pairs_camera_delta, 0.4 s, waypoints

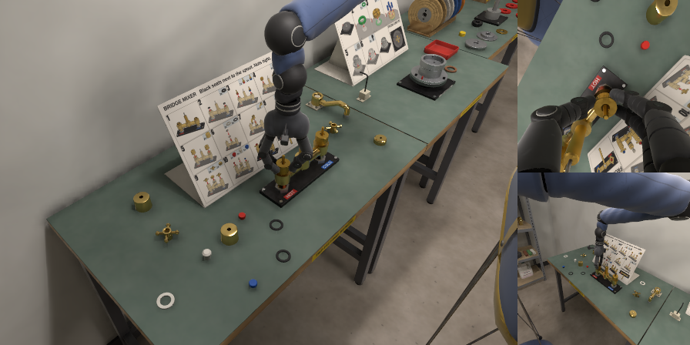R 68 -21 1092, 0 73 68, -98 -13 13, 25, tips 0 -24 176, 15 19 177, -15 28 178. Camera 844, 0 -73 -69

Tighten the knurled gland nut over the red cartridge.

position x=+0 y=-3 z=+3 rotation rx=+0.3 ry=+0.3 rz=+0.2 grip=+3 thumb thumb_x=+0 thumb_y=-2 thumb_z=+0 index index_x=+0 index_y=+2 index_z=+0 middle middle_x=+0 middle_y=+2 middle_z=+0
